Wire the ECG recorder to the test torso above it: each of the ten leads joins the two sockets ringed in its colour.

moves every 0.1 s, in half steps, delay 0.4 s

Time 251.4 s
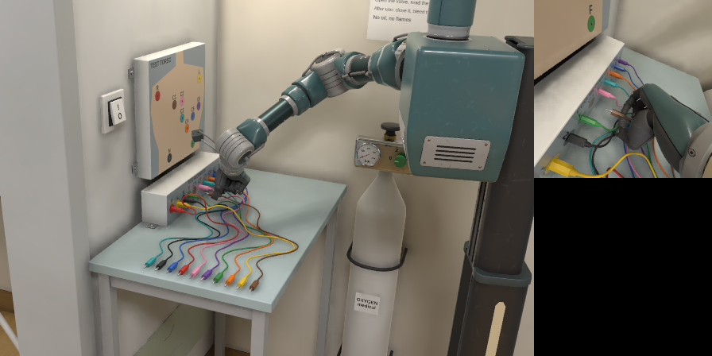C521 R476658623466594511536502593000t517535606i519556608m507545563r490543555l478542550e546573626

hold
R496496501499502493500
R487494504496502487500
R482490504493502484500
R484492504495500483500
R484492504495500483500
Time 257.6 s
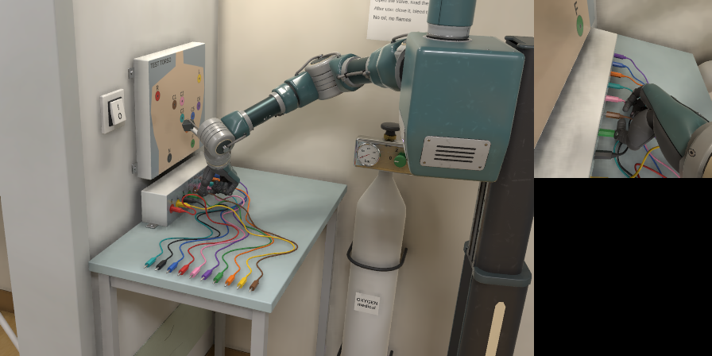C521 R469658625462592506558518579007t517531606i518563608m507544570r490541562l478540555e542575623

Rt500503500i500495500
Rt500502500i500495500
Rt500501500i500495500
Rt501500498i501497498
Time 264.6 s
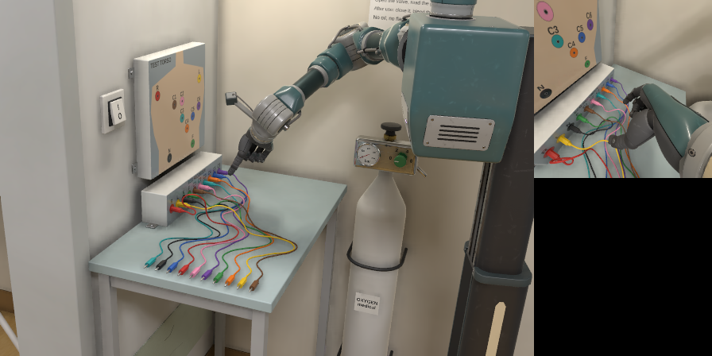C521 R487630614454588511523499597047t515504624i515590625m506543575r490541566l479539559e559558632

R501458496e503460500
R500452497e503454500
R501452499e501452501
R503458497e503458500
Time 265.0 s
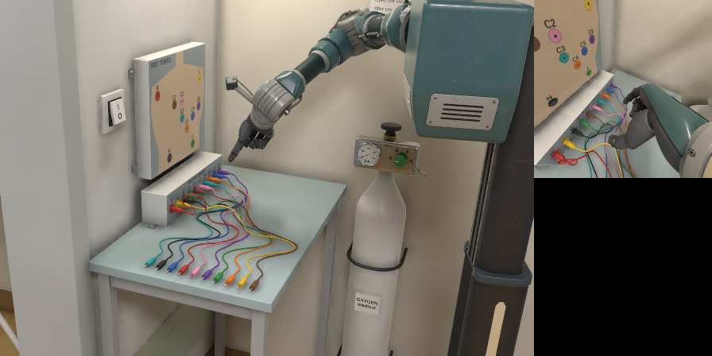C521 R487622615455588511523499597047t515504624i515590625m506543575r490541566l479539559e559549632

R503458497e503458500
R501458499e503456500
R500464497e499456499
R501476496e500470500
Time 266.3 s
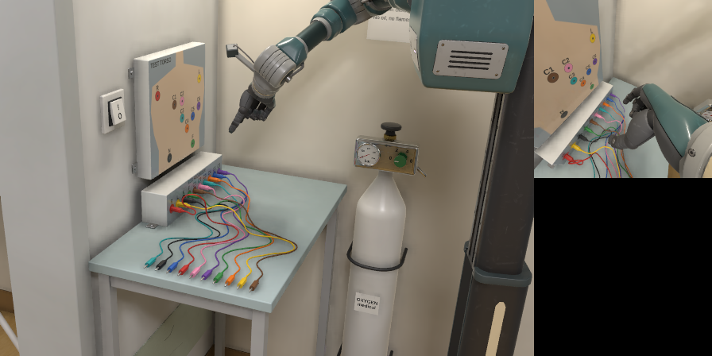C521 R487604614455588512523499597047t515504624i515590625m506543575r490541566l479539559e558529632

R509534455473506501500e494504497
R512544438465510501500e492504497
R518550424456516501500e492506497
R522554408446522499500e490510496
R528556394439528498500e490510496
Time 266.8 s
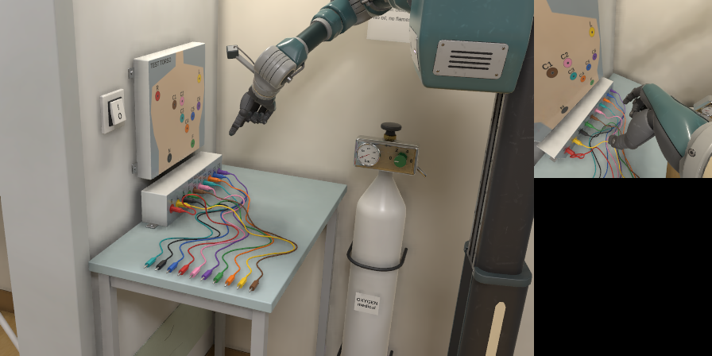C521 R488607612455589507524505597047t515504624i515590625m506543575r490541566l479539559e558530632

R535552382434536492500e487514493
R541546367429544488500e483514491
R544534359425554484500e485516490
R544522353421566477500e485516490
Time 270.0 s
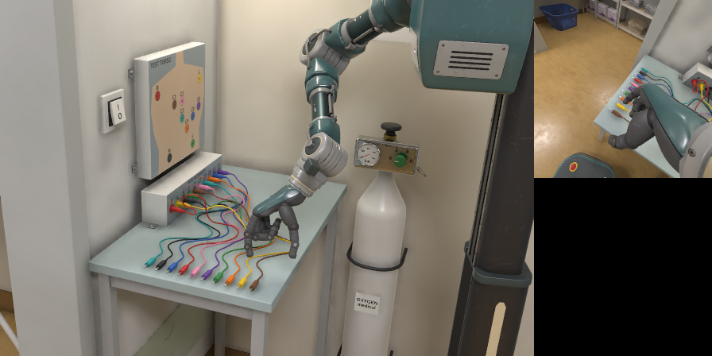C521 R507646526502594466402508517047t515504624i515590625m506543575r490541566l479539559e537559609

R501516499500494500500
R503528500500492500500
R503536500500490500500
R504542501501490501500
R503542500501490501500e497512489
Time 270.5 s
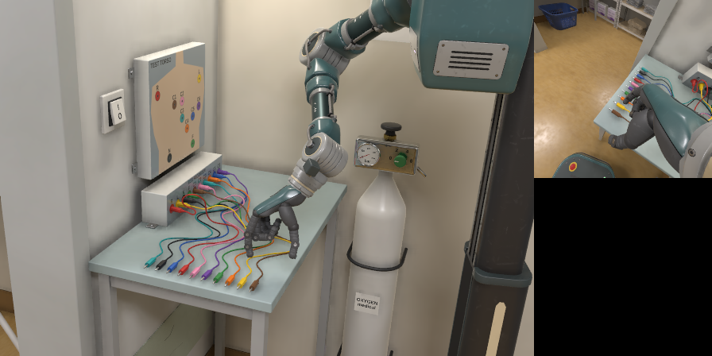C521 R507646526502594466402508517047t515504624i515590625m506543575r490541566l479539559e537559609

R501536499
R500526497500496500500
R501518499
R501510499
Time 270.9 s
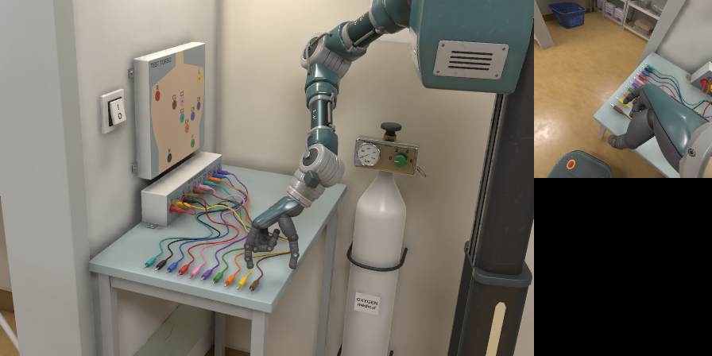C521 R507654527504594467401508510047t515504624i515590625m506543575r490541566l479539559e538562608

hold
hold
Rt500501499i500497496
R501500499t500505498i500496500
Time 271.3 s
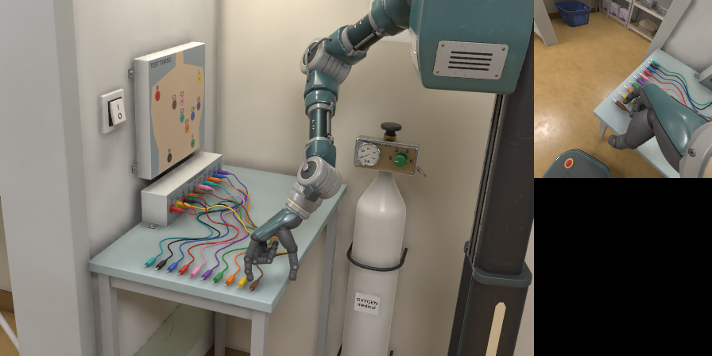C521 R507660527506594467401508507047t515504624i515590625m506543575r490541566l479539559e538564606

Rt501514499i501487500m500500498r500500498l500501499
Rt500501496i500500497m500500499r500499500l500501500
Rt500502502i500497499r500500499
R503500497t500500501i500499499m500500498r500500498l500500499
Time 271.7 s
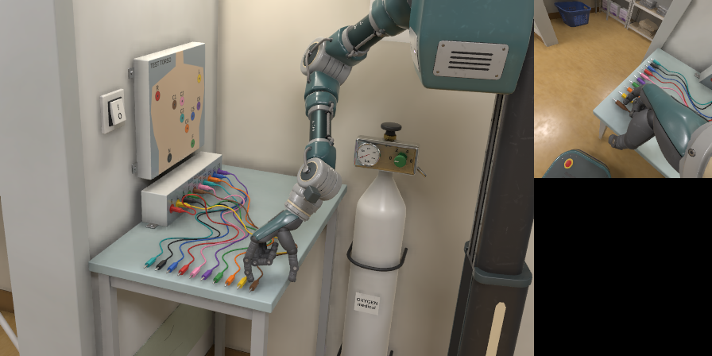C521 R507661527506594467401508507045t515505623i515587623m506543575r490541566l479539559e538564606

R503502497t500505499i500494498m500500497r500500497l500500498
R501504496t500498493i500502494m500500501r500500501l500499501
R501508496i499503492
R501512493500500503500t499496494i499502492
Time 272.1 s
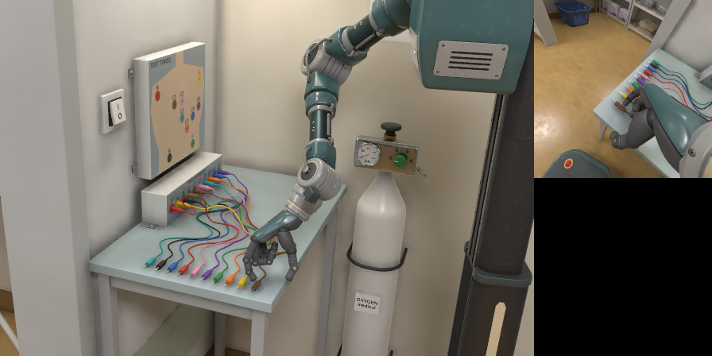C521 R507661527506594467401508507037t516510623i515583622m506543573r490540565l479540559e538564606

R501514493501500504500t499503491i500498492m500500501r500500501
R501512493500500506500t500505491i501497494
R501512496501500507500t500505498i501496499
R503512494501500507500t501514497i502487496m500500498r500500498l501501498
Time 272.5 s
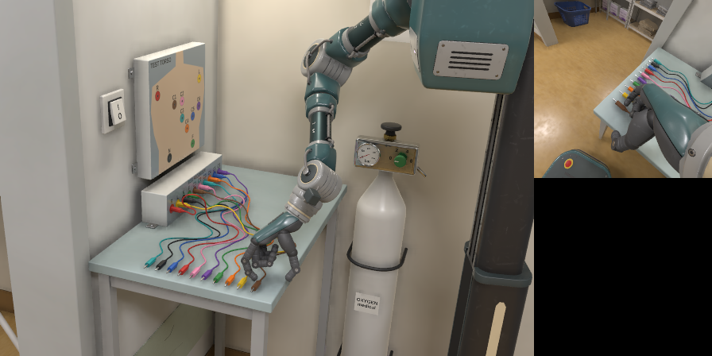C521 R508662527506594467401508507037t516510617i515581615m506543574r490540565l478539560e538565605

R504510496500502506500t502519496i503483494m500500497r500500497l501501497
R504510496500502506500t503525488i504479490m500500497r500500497
R500504497500500506500t503520489i503483493m500500497r500500497l501500497e501504496
R500502497t499487502i497513506m500500502r500500502l500500502
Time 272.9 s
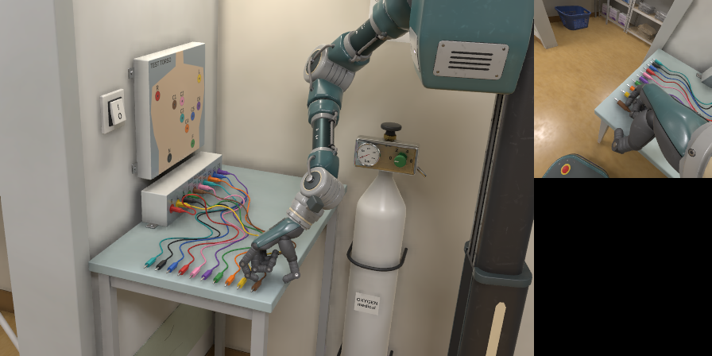C521 R507664526501595468400504507029t515516610i516576608m506543574r490540566l478539560e540568604

Ri497517507m500500502r500500502l500500502
Ri497517506m500500502r500501503
Rt500498501i499502503m500500502r500500502l500500501
Rt500502499i500498501r500500501
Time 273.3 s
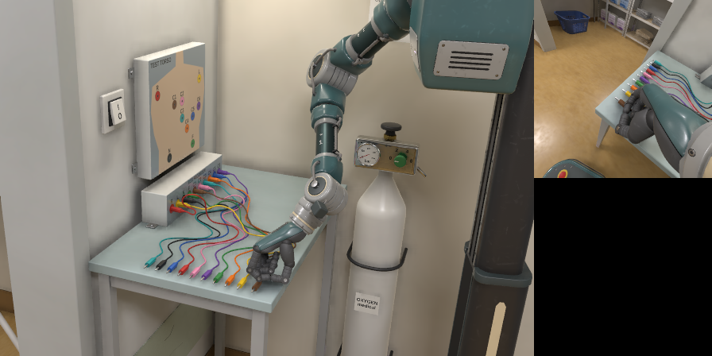C521 R507666525498594467400500507000t518541600i520554600m506543570r490540562l479539556e541570603

Rt501512496i501489497m500500499r500500498l500500499
Rt502521491i503481491m500500497r500500497l500500497
Rt502520492i503483492m500500497r500500497l501500497
Rt500492503i498510505m500500502r500500502l500500502
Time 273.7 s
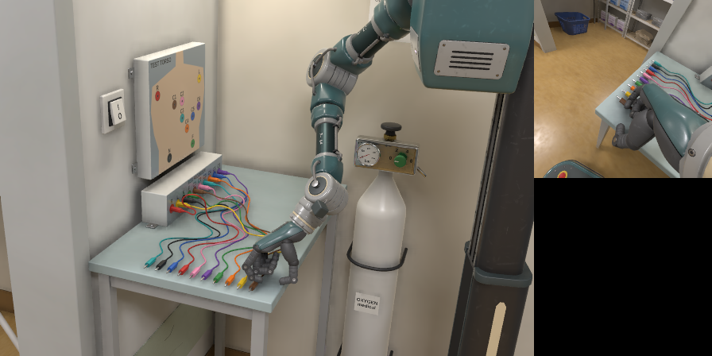C521 R507666525497594467400499507017t517524607i517569606m506543573r490540566l479539559e541570603

Ri497516508m500500502r500500502l500500502
Rt500487505i497518508m500500502
Rt500495502i498512504m500501502r500500501l500500501
Ri499509504
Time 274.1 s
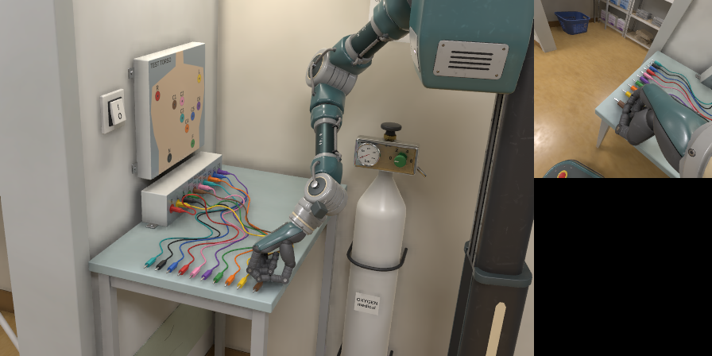C521 R507666525498594467400500507000t518540600i520554600m506543571r490540563l479539556e541570603

Ri499506503
hold
Ri499503502
R501504499i499502502
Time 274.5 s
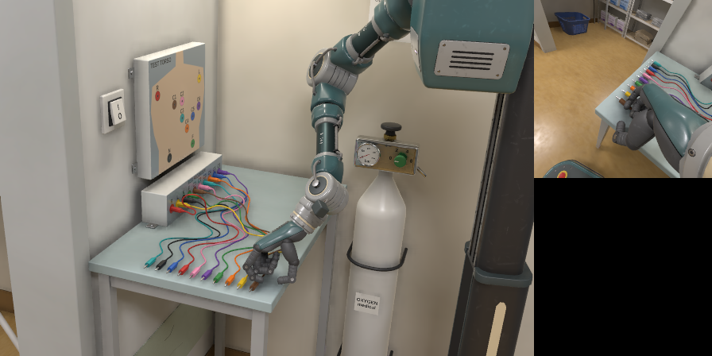C521 R508665526497594467400499507014t518527606i517569607m506543574r490540565l478539559e541570603

R501498499501500499500i499501502
R503494497t499495500i498506501
R501494499t499494500i498507500
Ri499503499
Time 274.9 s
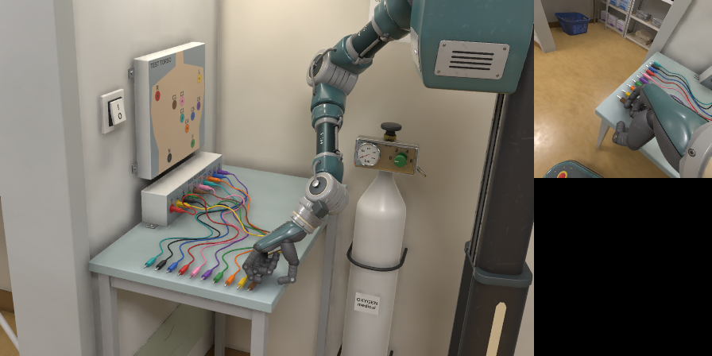C521 R507665525497594467400499507016t518526606i517571608m506544575r490540566l478539559e541570603

R501498499i501498498
Ri501496498
hold
R501498496
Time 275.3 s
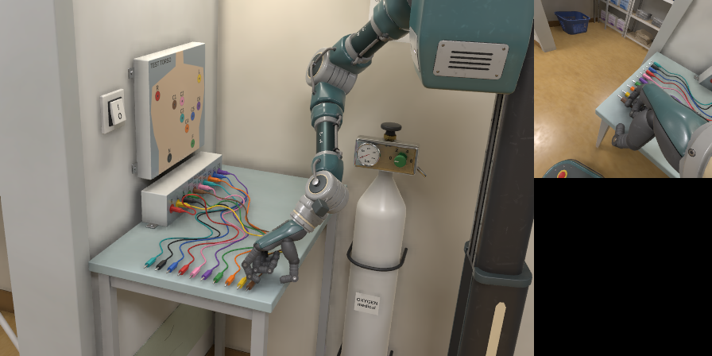C521 R508665526497595468400500507024t517522606i516577609m506544575r490540566l478539559e541569603

R501488499
R501474499
R501460499
R501454499e493476518
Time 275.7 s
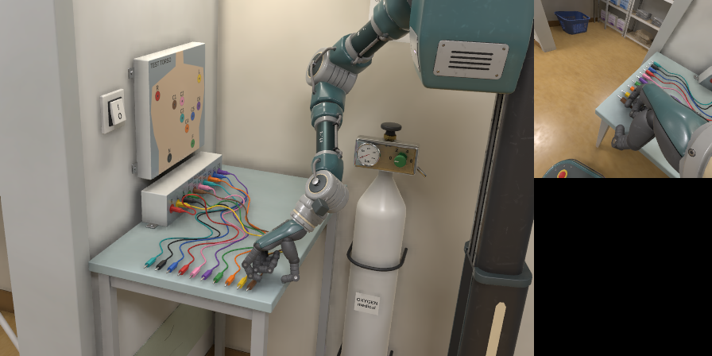C521 R508665525498595468400500507023t517520606i517573607m506544575r490540566l478539559e541569603

R501460499e493476515
R501468499e496482513
R503478500e498488510
R501486499
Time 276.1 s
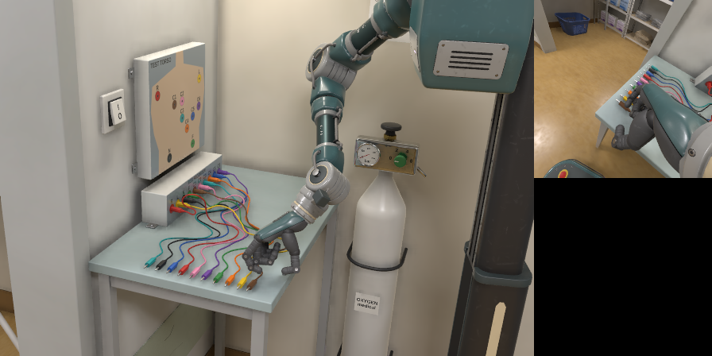C521 R508659525498595468400500507023t517520606i517573607m506544575r490540566l478539559e541567605

hold
R501498496
hold
hold
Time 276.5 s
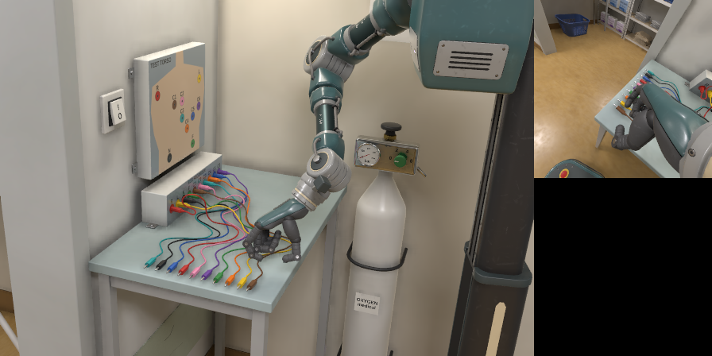C521 R508653526497595468400500507023t517520606i517573607m506544575r490540566l478539559e540563608

hold
Rt499494502i499507502
Rt498489510i498512511
Rt499486515i499515516
Rt500489514
R501498499
Ri500500502
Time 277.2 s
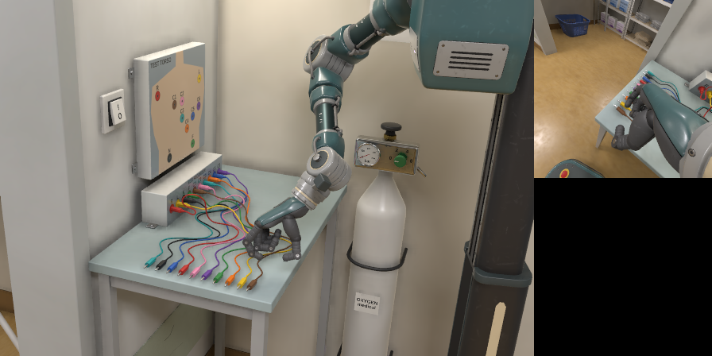C521 R508652525498595468400500507025t516519607i516575608m506544575r490540566l478539559e540563608

hold
R501500499
R501502499500504500500
R501504499499510499500t499500500
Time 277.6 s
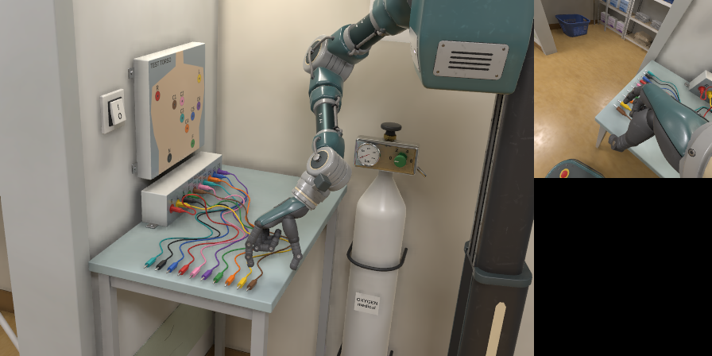C521 R508652525498595468400500507048t516504623i515590624m506544575r490540566l478539559e540563608

R501506499499518496500
R500510497499524493500
R497516497499530493500
R499524499499534493500e506526477
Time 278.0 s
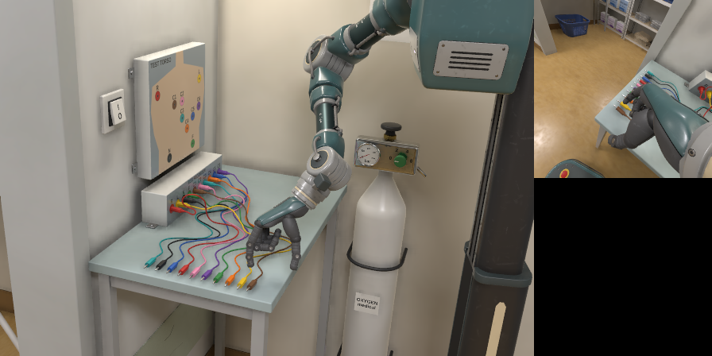C521 R508652525497595468400500508048t516504624i515590625m506544575r490540566l478539559e540563608

R500526500499532493500e504524476
R501526499499522496500e503520480
R500522497500512497500
R500516497
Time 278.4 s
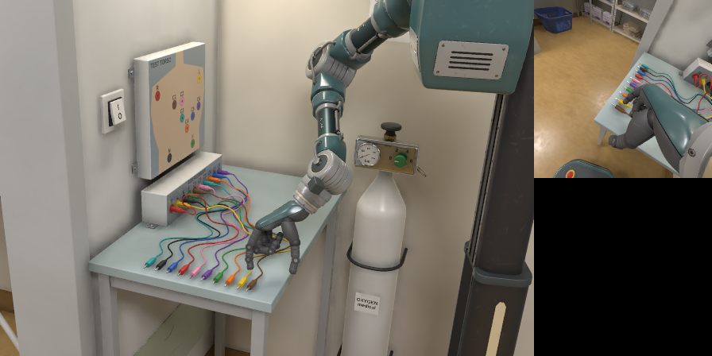C521 R507654525496594467403504524048t515504624i515590625m506544575r490540566l478539559e541567606

R500508500500502500500
hold
R501500499
hold
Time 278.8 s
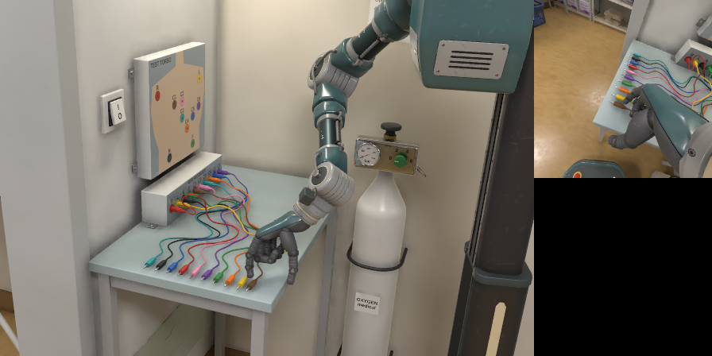C521 R507660526493594467408507540048t515504624i515590625m506544575r490540566l478539559e542571601

Rt501503495i500497495
R503500497t501509499i500491500m500500499
Rt500499500i500499498
Rt500501499i500500499
Rt501511500i501489498m500500498r500500498l501500499
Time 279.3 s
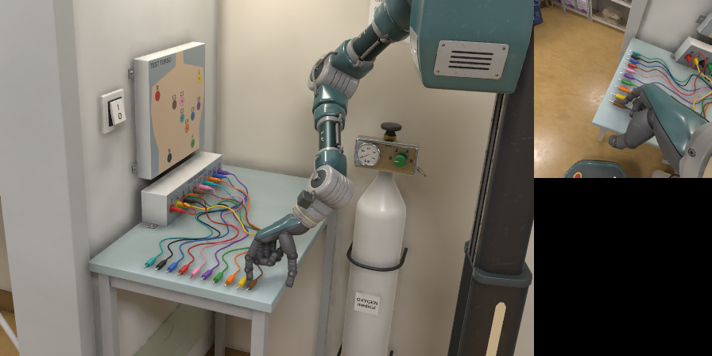C521 R507661526493594467409508540048t515504624i515590625m506544575r490540566l478539559e542572601

Rt501524498i502477497m500500497r500500497l501500497
R500502497t502531495i503471493m500500497
R501506496t502521495i502482494m500500497r500500497l500500497
R500510494i501493497m500500497r500500497l500500498
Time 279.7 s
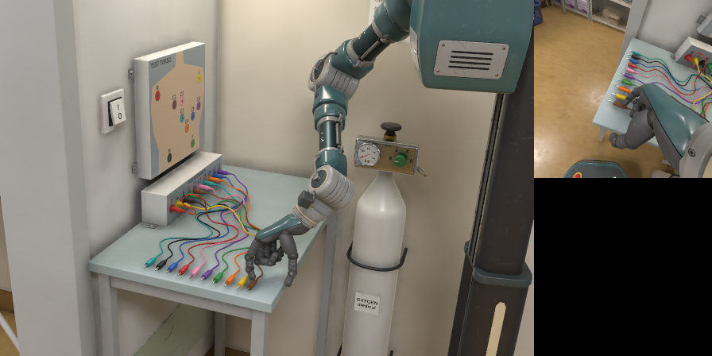C521 R507661526493594467409508540042t515507623i515586622m506544574r490540566l478539559e542572601

R501514493503500503500t498470501i497525497m500500504r500500504l500500503
R499514493503500506500t499479493i498520494m500499504r499501504
R500514494503500506500t497483489i498516492m500500504
R500514497503502506500t500499489i500503494r500500501
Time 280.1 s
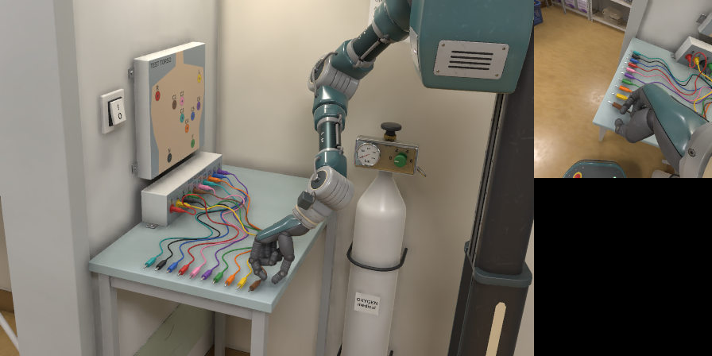C521 R507661526493594467409508540000t517537619i518557616m506544570r491540562l479539556e542572601

R501512496503500506500i500502496m500500501
R501510496503500506500t501503497i500498498
R500508497503500506500i500498500
Rt500502499i500498502
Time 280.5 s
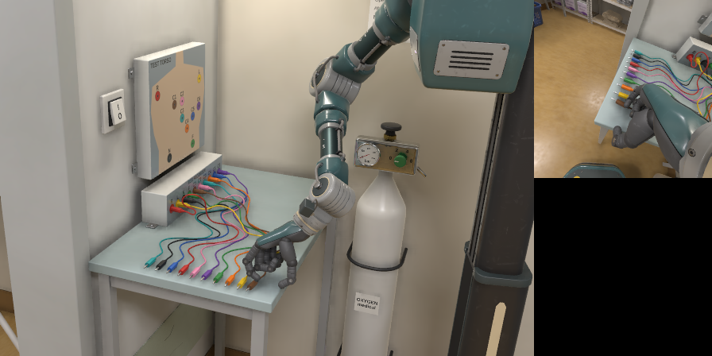C521 R507664525491594468409504540025t516518613i516575609m506543573r490541565l479539559e543575598

hold
Ri499500503
R503504497t501503500i500498503
Ri500497503
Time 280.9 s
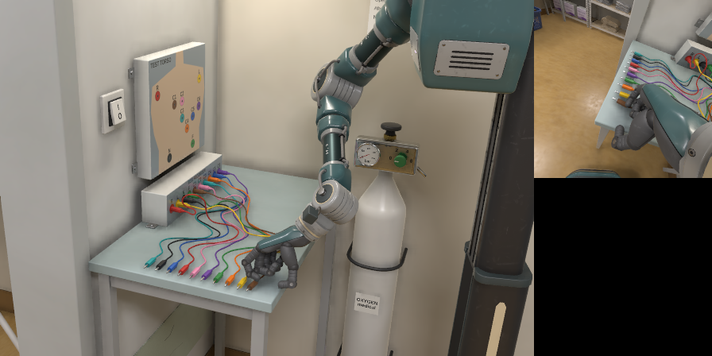C521 R506666524486594470409499540023t517520607i517573604m506543574r490540566l479539559e544577597

Rt500504500i500497502
Ri500502502
Rt500504499i500498500m500500499r500500499
Rt501510497i501492498m500500497r500500497l500500497
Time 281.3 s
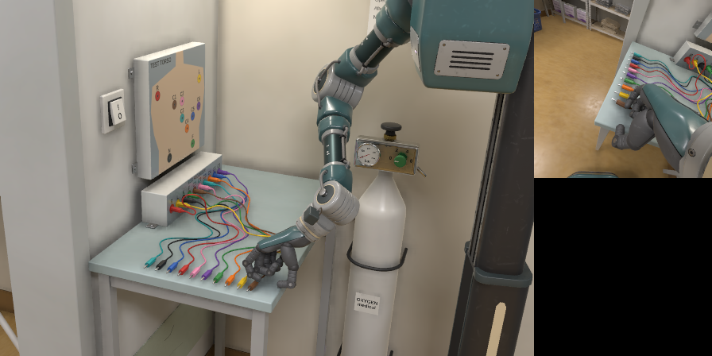C521 R506665524485594471409498541020t517522606i517570605m506543574r490540566l479539559e544577596

Rt501514494i502487495
Rt500498501i499504503m500500502r500500502l500500501
R501500499500500500500i498511505m500500502r500500502l500500502
Ri498514506m500500502r500500502
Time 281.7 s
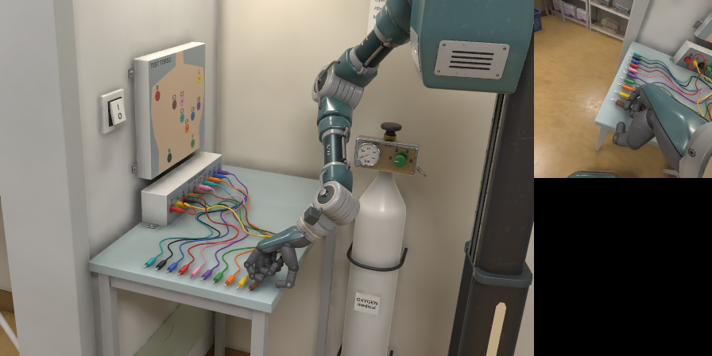C521 R507666524485594470409499541013t517526606i518566606m506543574r490540566l479539559e544577596

Ri498510504l500500501
hold
hold
Ri499505503
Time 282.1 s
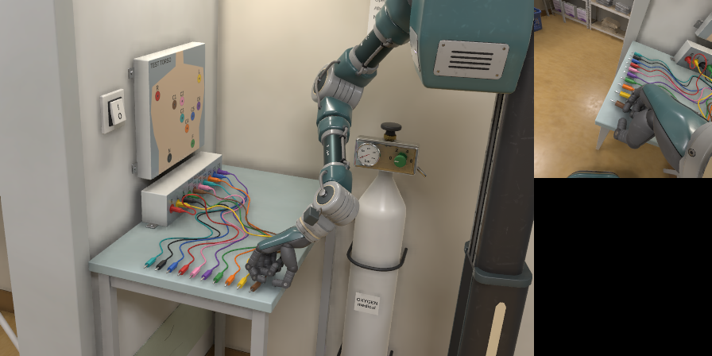C521 R506666524486594470409499540008t517530605i518563606m506543574r490540565l479539559e544577596

R500502500
R501496499
R500494500t499494500i498511502
Ri498510501
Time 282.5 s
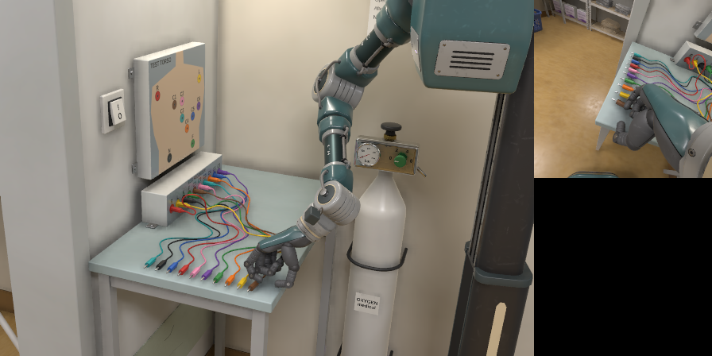C521 R507665524485594470409498540014t517527606i517568607m506543574r490540566l478539560e544577596

hold
hold
Ri500500499
Ri500498499
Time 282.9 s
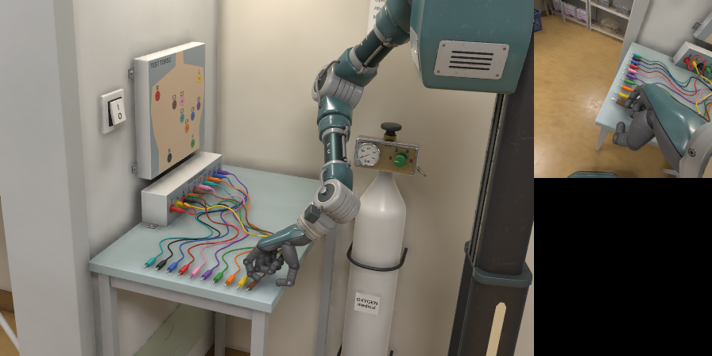C521 R507664524486594470409499541021t517524606i516576609m506543574r490540566l478539560e544577597

Ri500497499
R503500497i500496499
Ri500496499
Ri500497500
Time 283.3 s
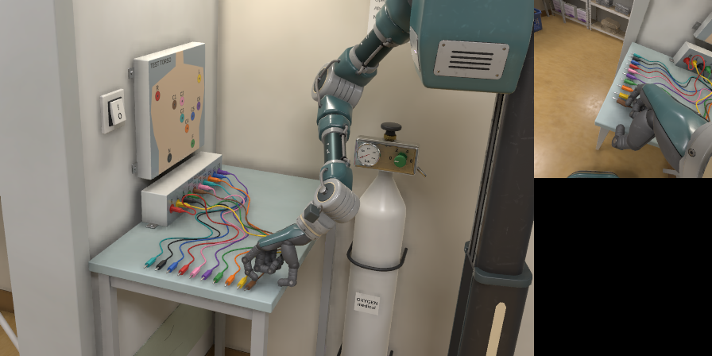C521 R507664524486594470409499540025t516521606i516579609m506543574r490540566l478539560e544576597

Ri500498500
hold
R501492499e491494503
R501482499
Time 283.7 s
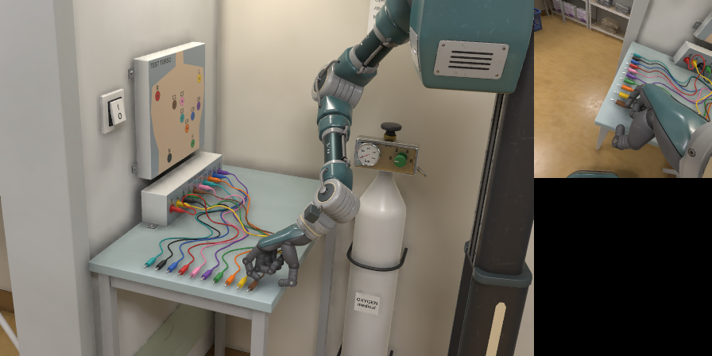C521 R507665524486594470409499541023t516521606i516574607m506543574r490540566l478539560e544577597

R500468500
R501456499
R501454499
R501464499
R501474499e494488508
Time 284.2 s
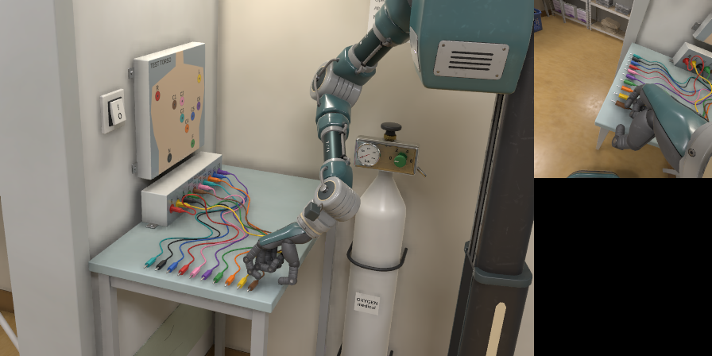C521 R507663524486594470409499541022t516521606i516573608m506543574r490540566l478539560e543576598

R500482497
R500490497
R503496497
hold
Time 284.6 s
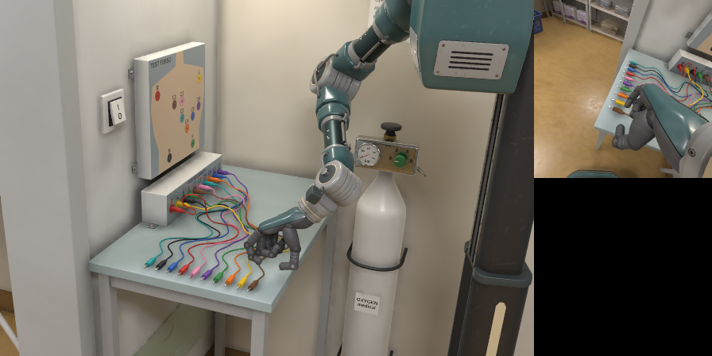C521 R507655524486594470409499541022t516521606i516573608m506543574r490540566l478539560e543573601

hold
hold
hold
Rt500497500i500503500
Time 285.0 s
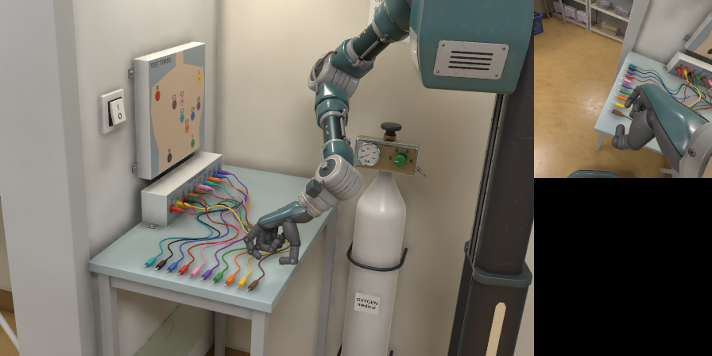C521 R507652524486594470409499541022t516521606i516573608m506543574r490540566l478539560e542572601

Rt499491505i499508505
Rt499487512i499513513
Rt499487516i499511515
Rt500491511
Rt500496505i500503504
hold
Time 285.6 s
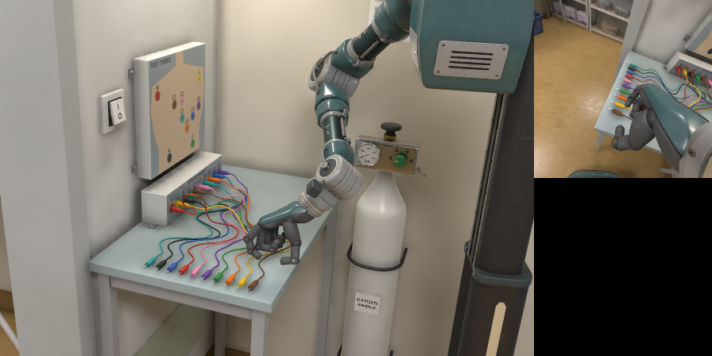C521 R507652524486594470409499541027t516518608i516577609m506543574r490540566l478539560e543572602

hold
hold
R500502500501494499500
R501504501500488497500
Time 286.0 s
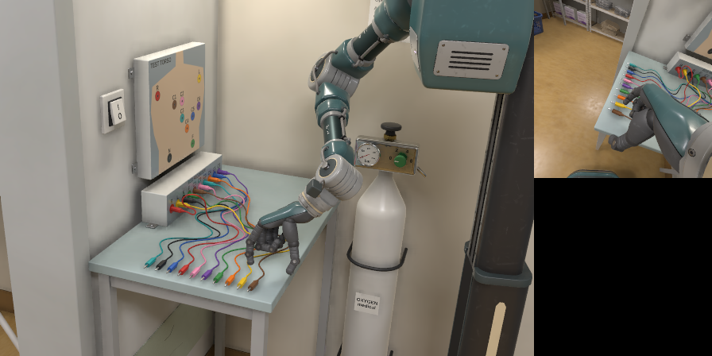C521 R507652524486594470409499541047t516504623i515589624m506543574r490540566l478539560e543572602

R501508504500482494500
R501514504499476493500
R500522506497472491500
R500528506497472491500e484476513
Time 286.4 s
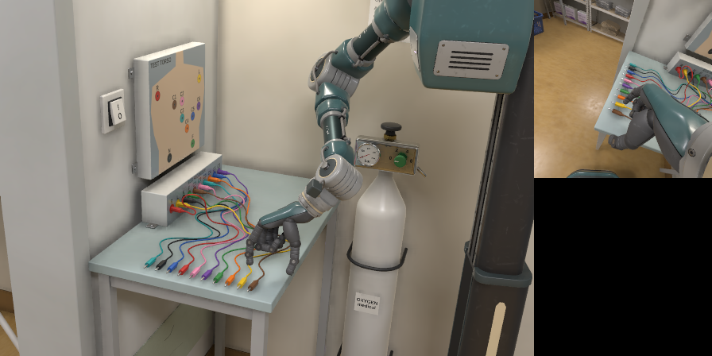C521 R507652524487595470408499539047t515504624i515590625m506543574r490540566l478539560e542571602

R500528506499480493500
R500524500499488496500
R503516497
R501508499
